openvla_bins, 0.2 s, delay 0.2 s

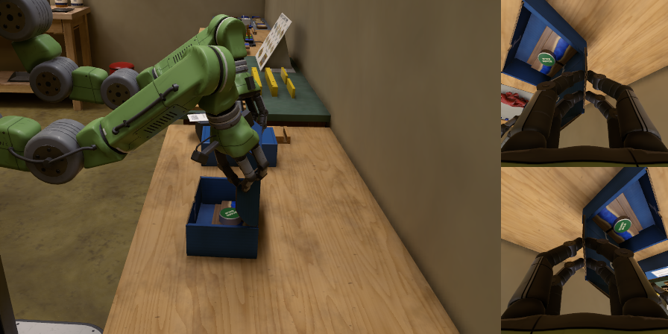R -4 25 901, 27 73 63, -70 -30 64, 0, tips 18 -7 146, 18 7 146, -18 8 146, -18 -6 146. L 3 -87 1143, 24 96 13, 74 -27 61, 0, tips 18 7 147, 18 -6 146, -18 -7 147, -18 7 146. Base. Camera 603, 4 -91 -42

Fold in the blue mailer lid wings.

125 127 131 127 154 138 0 128 128 128 128 128 128 128 128 128 128 128 128 125 129 125 128 103 114 0 128 128 128 128 128 128 128 128 128 128 128 128 128 128 128
